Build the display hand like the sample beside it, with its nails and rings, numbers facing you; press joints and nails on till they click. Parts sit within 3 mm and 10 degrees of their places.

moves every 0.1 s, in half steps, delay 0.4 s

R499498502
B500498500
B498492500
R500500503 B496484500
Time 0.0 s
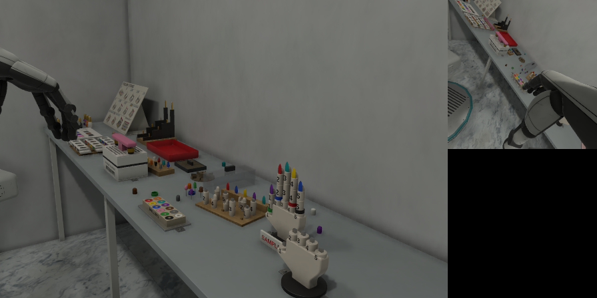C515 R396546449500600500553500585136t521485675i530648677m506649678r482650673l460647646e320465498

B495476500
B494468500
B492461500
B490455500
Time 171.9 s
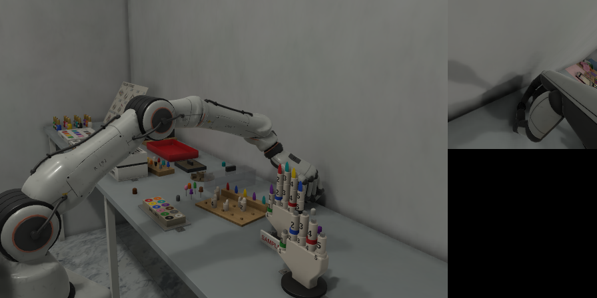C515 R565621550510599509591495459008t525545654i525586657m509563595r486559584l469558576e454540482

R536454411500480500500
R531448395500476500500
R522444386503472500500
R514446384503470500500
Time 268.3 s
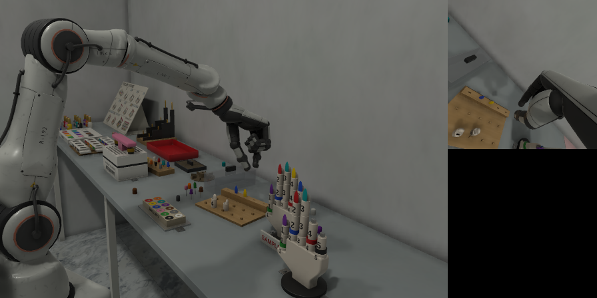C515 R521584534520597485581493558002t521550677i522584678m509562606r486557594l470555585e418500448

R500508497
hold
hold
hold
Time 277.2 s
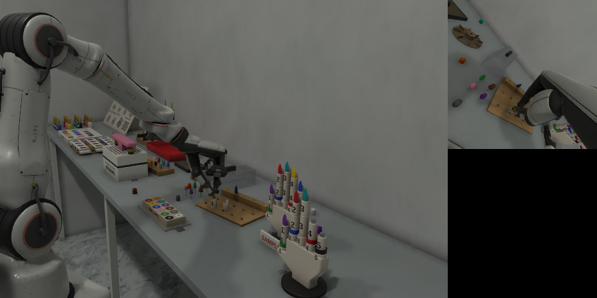C515 R492606536525596488580486559000t521558676i523577678m509564589r486560580l469559572e408498442

R500516497
hold
R500512497
R500506497
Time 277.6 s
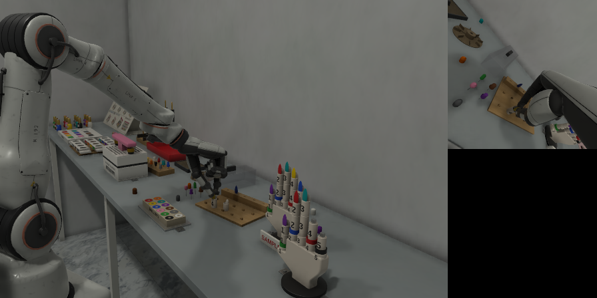C515 R492607536526596488580486559000t521558676i523577678m509564589r486560580l469559572e408498442

R500502497
R501500496t502506499i501493498r500501500
Rt500502499i500498499
R500500497t499500500i500501500r500499500
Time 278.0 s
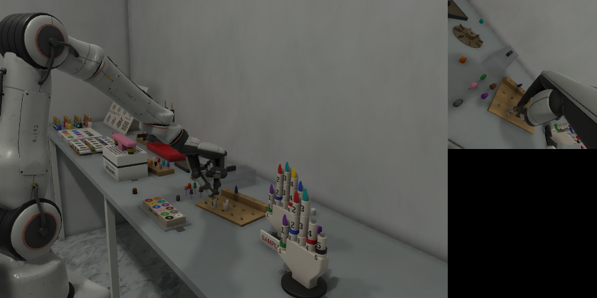C515 R492607536526596488580486559000t521558676i523577678m509564589r486560580l469559572e408498442

Rt500499500i500501500r500499500
Rt500498500i500502500
Rt500497500i500502500
Rt500496500i499504500
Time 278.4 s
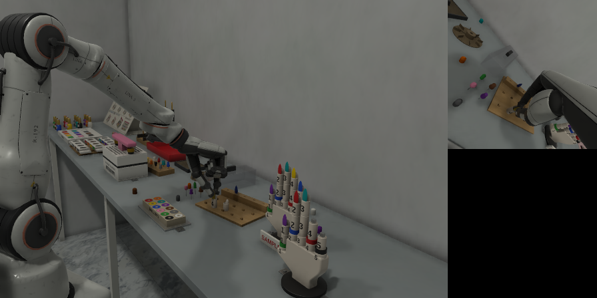C515 R492607536525596488580486559000t521557676i523578678m509564589r486561580l469559572e408498442

Rt500497500i499504500
Rt500499500i499504500
hold
Rt500497500i499504500m500499502r500500502l500499502
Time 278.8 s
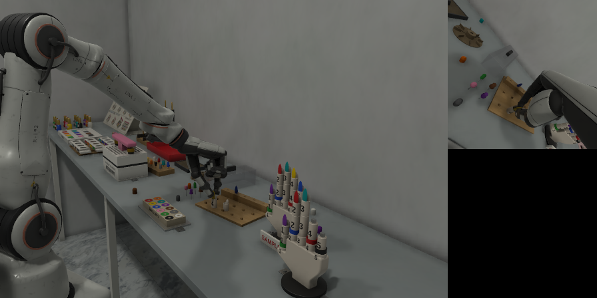C515 R492607536525596488580486559000t520554676i523579678m509564589r486560580l469559572e408498442

R504498498504494508500t501493500i499509500m500500503r500497504
R507496498511488516500t501493500i499508500m500498509r500498508l501497507
R508492499514488518500t501495500m500499506l501498505
R508492499514488518500i500499500m499499509r500500504
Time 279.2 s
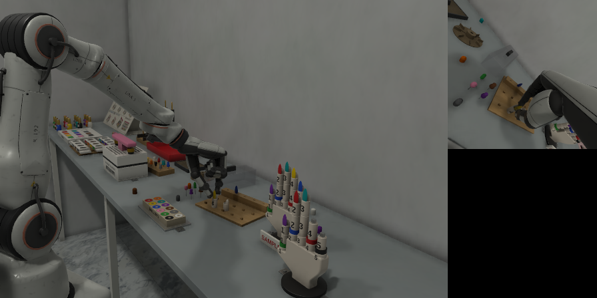C515 R492607536525596488580486559000t520552676i522583678m509564589r486560580l469559572e408498442

R508492499512488517500m499500508r500500503l501498504
R508492499512490514500r500500503
R507492501510492513500r500500503l501499503
R506494499507496508500m500500502r499500503l500500502
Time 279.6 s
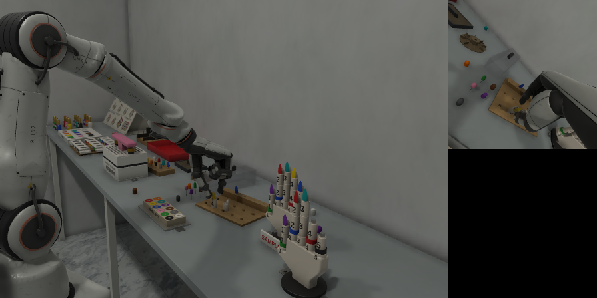C515 R493607536515599496576491564010t521545676i522592678m509562597r486557588l469556579e408497440

Rt500499501l500501502
Rr500500502
Rr500500501
Rm499500500
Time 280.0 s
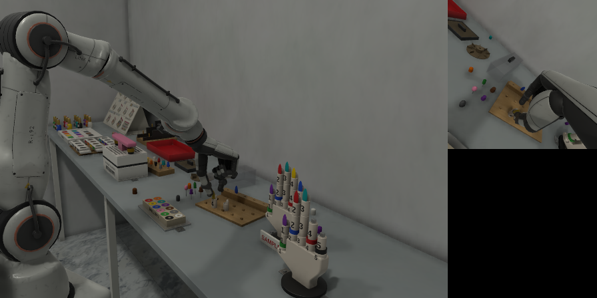C515 R494606537505600504572494569010t521545676i522590678m509562604r486557591l470554583e410497438

hold
Ri500499501
R498500499i501500501
Ri501499500
hold
Rm499500500
hold
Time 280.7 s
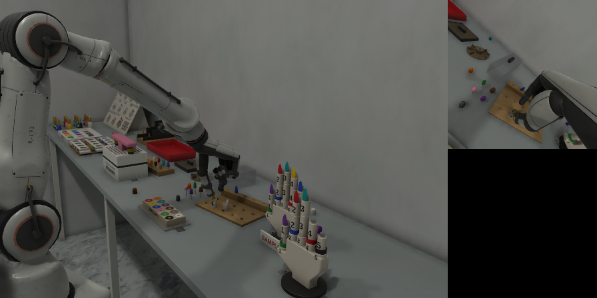C515 R494606537505600505572493569010t521544677i522590678m508561605r486557594l470555584e410497438

R498502499
R498514499m499500500
R498520499t500506500i501497500
R498516499i501496500
R501508498t500506499i501496500
Rt500506500i501496500
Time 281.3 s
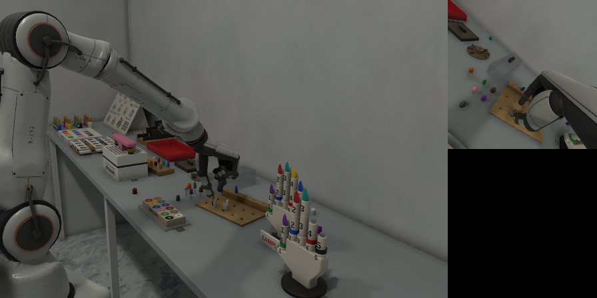C515 R494606537505600505572493569010t521544677i523588678m507561605r486557594l470555584e410497438

Rt500505500i501496500
R498498499t500499500i499500500
Rt501505498i500494498m501500499r500500499l501500499
Rt502513495i501487495m501500496r500500496l501501497
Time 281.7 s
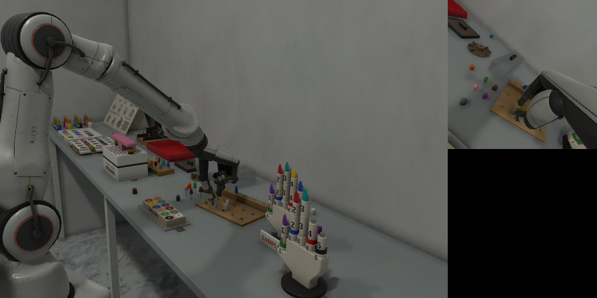C515 R494610537505600504572494569001t521550677i525584678m507561605r486557594l470555584e411498440

Rt502520493i502482493m501500495l501501496
R501494498m501500495r500500496l501501496
R501480498i501483494m501500496r500500496l501501496
R502464494m501500496r500501496
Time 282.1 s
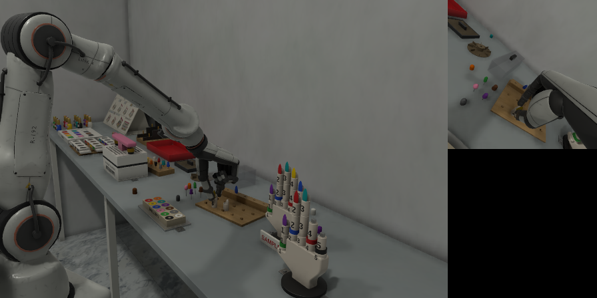C515 R493610537505600505572493569000t521552677i525583678m507562605r486557593l470555584e411498440

R506450482500502500500i500483494m501500496r500501496l500501497
R516438467m501500496r500501496l500501497
R526424450500502500500m500500496r500501496l500501497
R535418436500504500500m500500496r500501496l500501497
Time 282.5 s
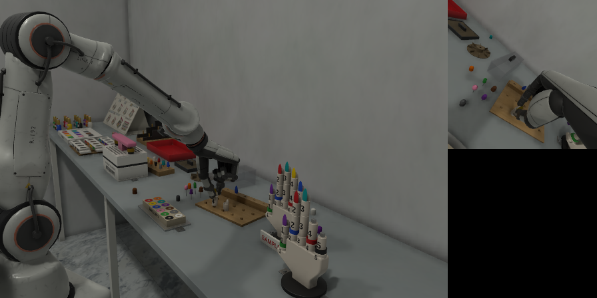C515 R494607537505600505572493569000t521553676i525582678m508562598r486557587l470557578e410497439

R542418423500504500500
R545422416499504502500m500501497r499502498l500501498
R547428410499506502500
R551430405497506500500
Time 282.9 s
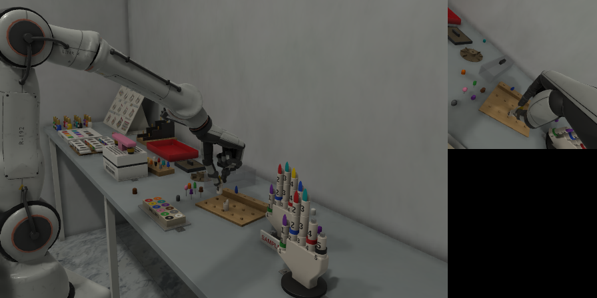C515 R498593528505600505573493568000t520553676i523582678m509562593r486559582l470558575e405496433

R551438401497506500500m500501499r500501499
R551446401497508500500
R555456396497508500500
R558464393497508500500
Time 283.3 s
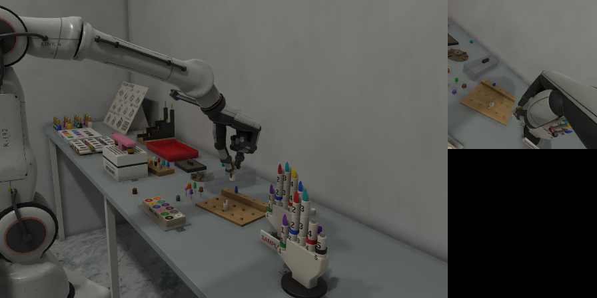C515 R508576510505600506576493565000t520553676i523582678m509563590r486560580l469559572e398496426

R559468391497510500500
R559468391497510500500
R557468390497508500500
R556468392497508500500
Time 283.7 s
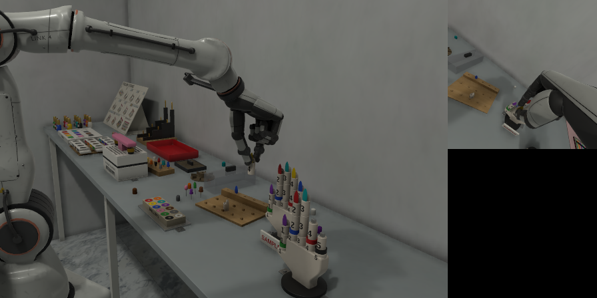C515 R519565488505600505579493561000t520553676i523582678m509564589r486561580l469559572e396496426

R556470392497508500500
R555472396497508500500
R547480410
R540492422497504500500
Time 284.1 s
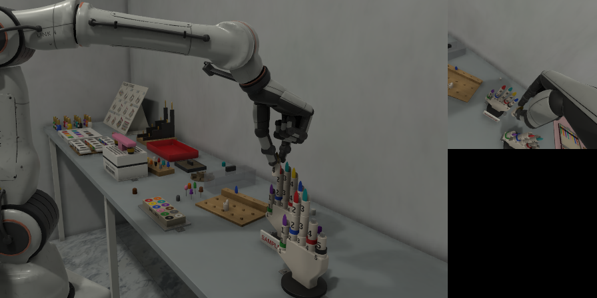C515 R531558464505600505583493556000t520553676i523582678m509564589r486561580l469559572e400496427

R532508439498504499500
R523524457t502517494i503482493
R512542474498502499500
R503548490
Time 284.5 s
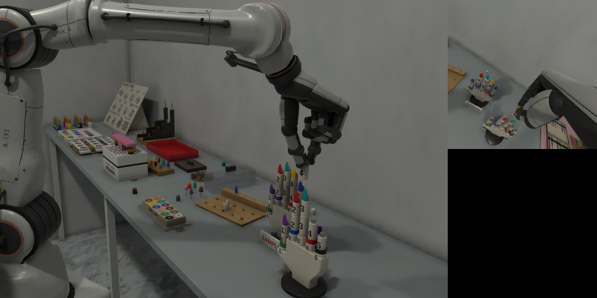C515 R543553443505600504585494552000t520553676i523582678m509564589r486561580l469559572e410497426

R500540497
R497526500
R497512500
R499502502
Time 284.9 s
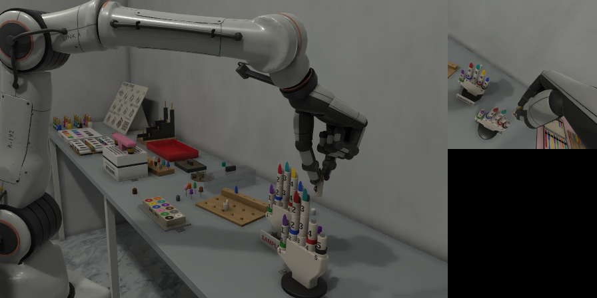C515 R547558435505600504586494551000t520553676i523581677m509564589r486561580l469559572e416497425

hold
hold
hold
hold
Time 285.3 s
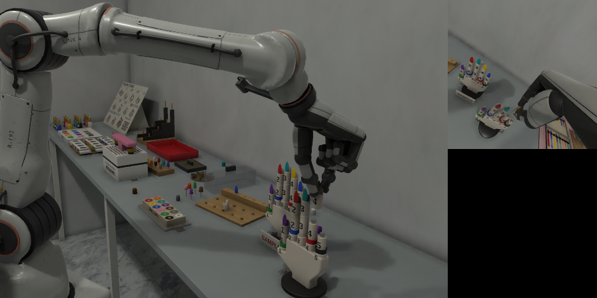C515 R547564435505600504586494551000t520553676i523581677m509564589r486561580l469559572e416497425

hold
R496498502
hold
R499498502
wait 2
R494506498506500499500
R491516495512500497500
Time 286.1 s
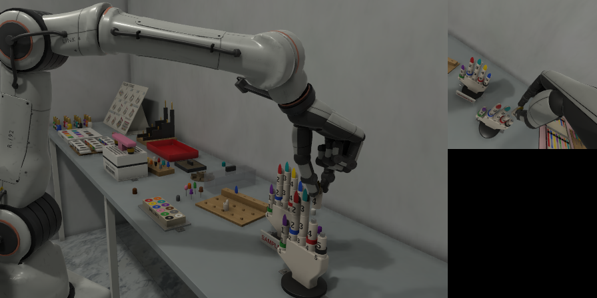C515 R547564435505600503586494551000t520553676i523581677m509564589r486561580l469559572e416497425

R494522495511500496500
R496520499
R497516500t501518494
R497510500
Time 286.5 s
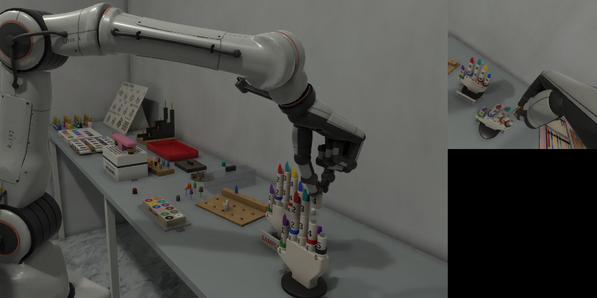C515 R547565435505600505586493551000t520553676i523581677m509564589r486561580l469559572e416497425

R500508500
R500508500
R497508500
R497508500
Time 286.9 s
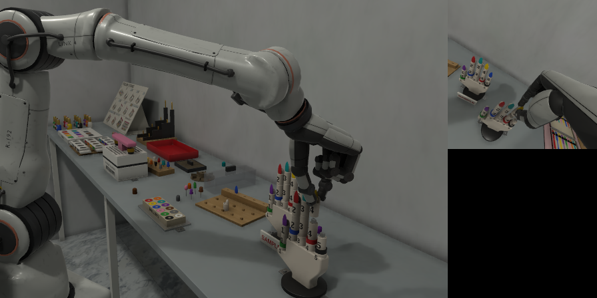C515 R546569435507599510586489550000t519553676i523581677m509564589r486561580l469559572e415497424

R499510502
hold
hold
R496500502
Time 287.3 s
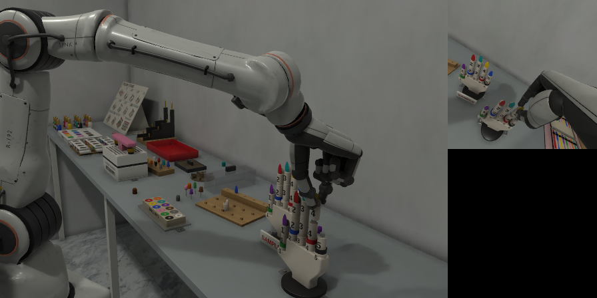C515 R546571435508599510586488550000t518553676i523581677m509564589r486561580l469559572e415497424

R496492502
R499492502t504518494
R499494502
R497502500
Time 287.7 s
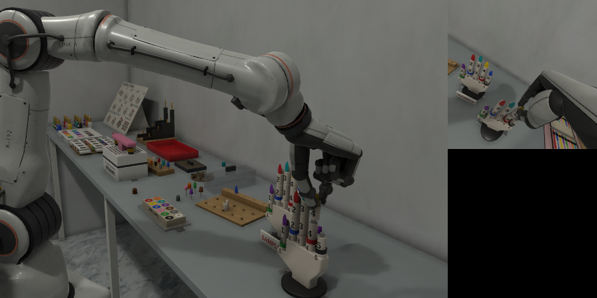C515 R546571434508599510586488550000t518553676i523581677m509564589r486561580l469559572e415497424

R497508500
R499510502
R499508502
hold
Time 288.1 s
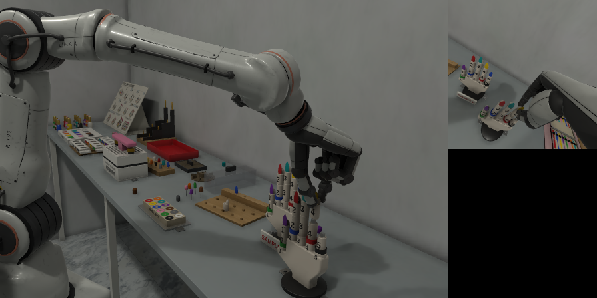C515 R546570435507599510586489550000t518553676i523581677m509564589r486561580l469559572e415497424

hold
R499510502
R499512502
R498512499
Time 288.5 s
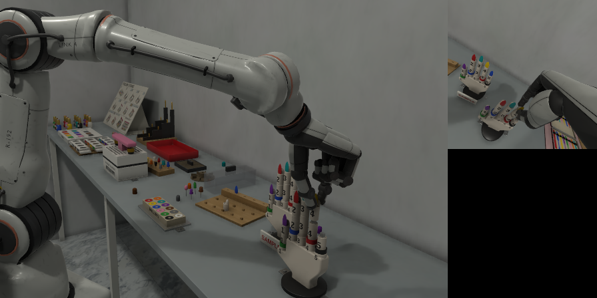C515 R546571435507599510586488550000t518553676i523581677m509564589r486561580l469559572e415497424

R498514499
hold
R499514502t505517494
hold
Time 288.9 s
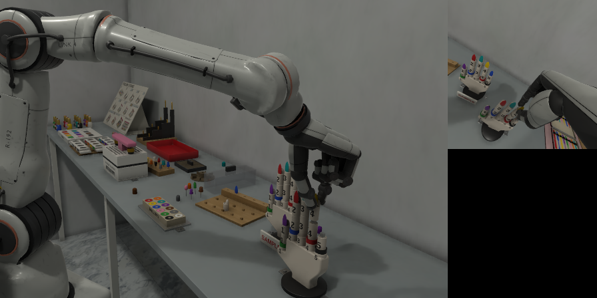C515 R546571435508599510586488550000t518553676i523581677m509564589r486561580l469559572e415497424

hold
R499506502
R497500500
R498494499
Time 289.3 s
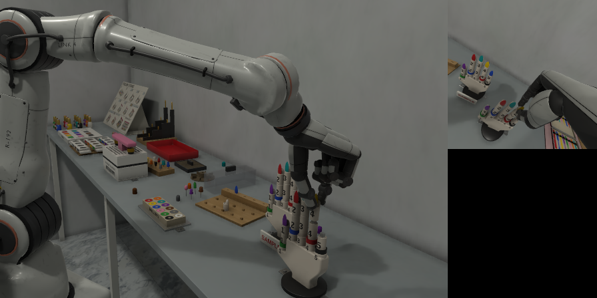C515 R546571435508599510586488550000t518554676i523582677m509564589r486561580l469559572e415497424

R500488500
R500488500
hold
R497502500
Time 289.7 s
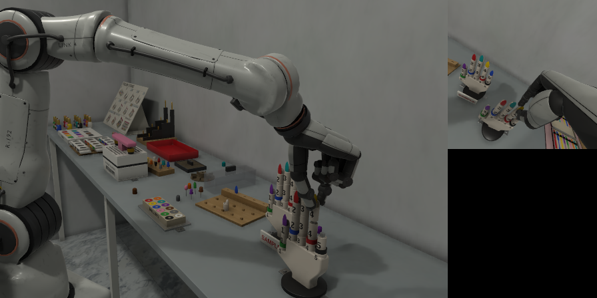C515 R546571435508599510586488550000t519553676i523581677m509564589r486561580l469559572e415497424

R499508502
R499510502
R499510502
hold
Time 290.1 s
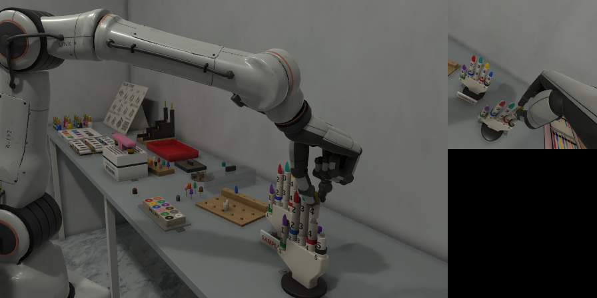C515 R546570435507599510586489550000t519553676i523581677m509564589r486561580l469559572e415497424

hold
hold
R498508499
R498512499
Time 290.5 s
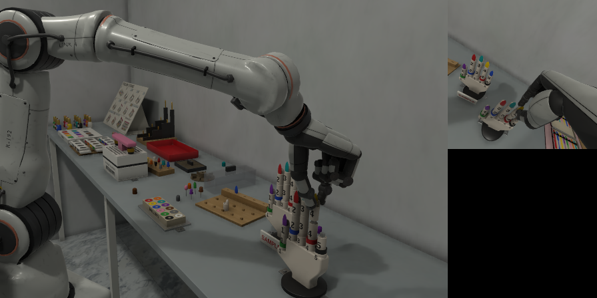C515 R546571435507599510586489550000t519553676i523581677m509564589r486561580l469559572e415497424

R498516499
R497520500
R497522500
R497524500
R497528500
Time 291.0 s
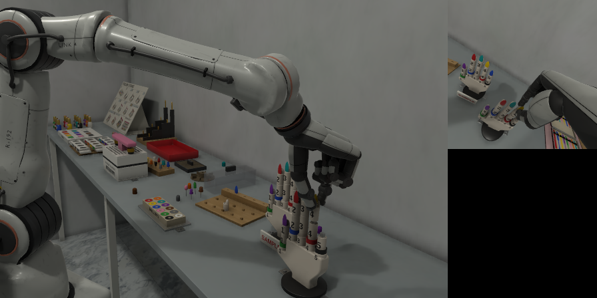C515 R546571435508599510586488550000t519553676i523582677m509564589r486561580l469559572e415497424

R497530500
hold
hold
R499516502
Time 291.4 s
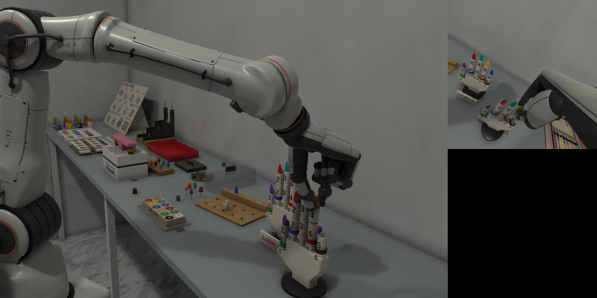C515 R546572435508599510586488550000t519554675i523582677m509564589r486561580l469559572e415497424

R499510502
R499504502
R499500502
R499500502
